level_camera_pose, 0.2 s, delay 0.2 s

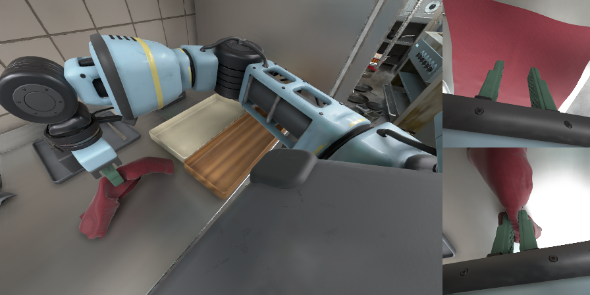R -241 310 205, -1 100 -1, 76 0 -65, 9. L -491 280 -82, 0 100 0, 76 0 -66, 35. Base. Head -49 46. Camera 404, 0 72 70, 100 0 0
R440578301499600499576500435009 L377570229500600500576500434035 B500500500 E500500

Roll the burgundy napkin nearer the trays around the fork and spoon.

R440583301499600499576500436007 L377570229500600500576500435035
